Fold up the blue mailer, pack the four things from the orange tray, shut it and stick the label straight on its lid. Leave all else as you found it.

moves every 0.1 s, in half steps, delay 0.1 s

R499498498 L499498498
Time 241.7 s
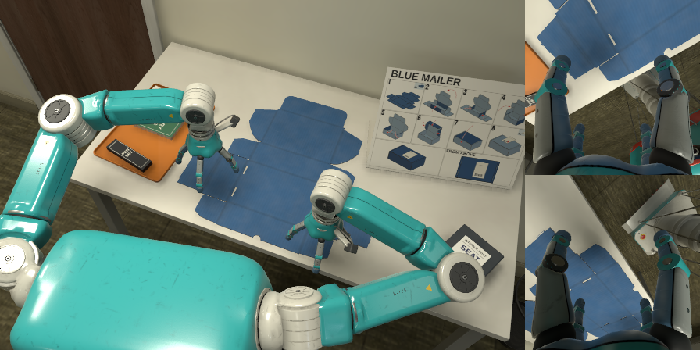C555 R536744370500600500401500516126t500427623i572500623m500572623r428500623e595712336 L468730417500600500599500483126t500573623i573500623m500427623r427500623e397688414

R499492498 L499492498
R499480498e501470493 L499480498e501482497
R499464498e502446487 L501462497e500466496
R501452497502500499500e501436488 L500450496e499452494
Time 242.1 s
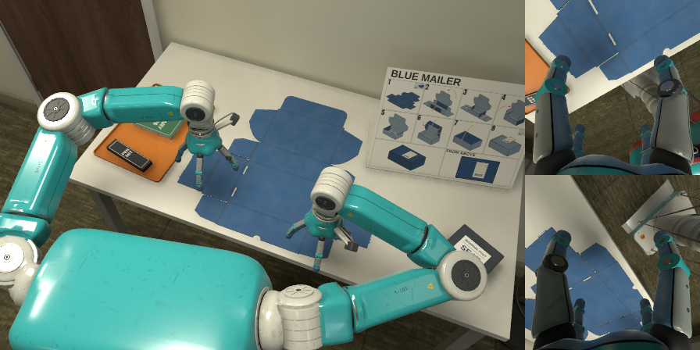C555 R536740370500600500401500516126t500427623i572500623m500572623r428500623e596706335 L468726417500600500599500484126t500573623i573500623m500427623r427500623e397684414

R501444497e500436491 L499444498e501450493
R500446500e500444496 L500446500e499454494
R499452498e498452496 L499452498e500458496
R499454498e500452496 L499456498e500458496
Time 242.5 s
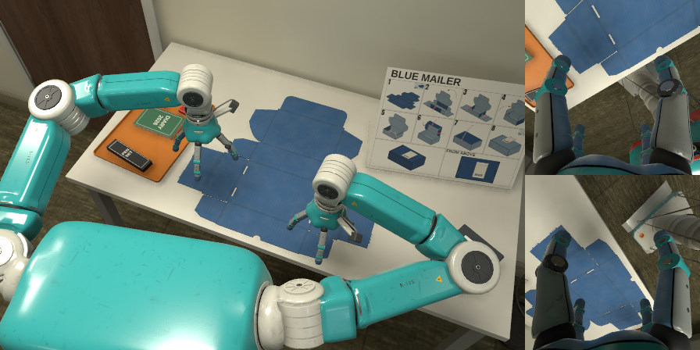C555 R536728370500600500401500516126t500427623i572500623m500572623r428500623e595694333 L468714417500600500599500483126t500573623i573500623m500427623r427500623e397674412

R499460498e500458496 L499462498e498460496
R500460500e500458496 L499460498e501460497
R500458500e500454496 L502458499e501460497
R501462497e501454493 L502462499e499462498
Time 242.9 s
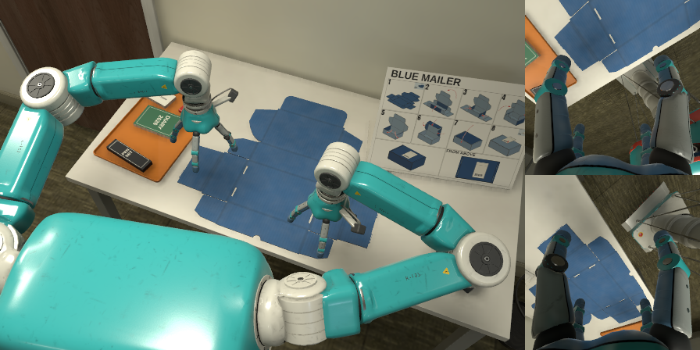C555 R536720370500600500401500516126t500427623i572500623m500572623r428500623e595684333 L468706417500600500599500484126t500573623i573500623m500427623r427500623e397665411

R501478497e501466493 L499478498e500476500
R499492498 Le496490500
hold
hold
